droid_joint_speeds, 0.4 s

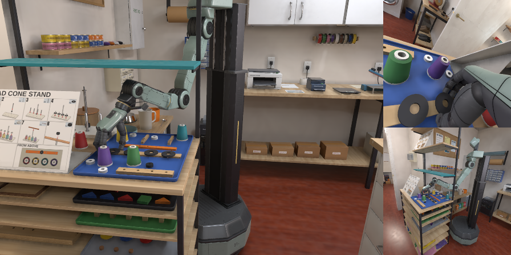R joints -21 26 88 -8 -77 13, 702 232 884, 0 1 -100, 99 14 0, 49, tips 19 22 148, 31 89 150, 8 90 150, -14 48 73. Torso joints 647. Base. Camera 1096 1293 1327, -57 -76 -31, -80 60 0

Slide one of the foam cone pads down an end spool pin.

[0.10, -0.05, 0.17, 0.08, 0.04, -0.05, 0.71, 0.000, 0.000, 0.000, 0.000, 0.000, 0.000, 0.000, 0.000, 0.000, 0.000, 0.002, -0.002, 0.000, 0.000, 0.000, 0.000]
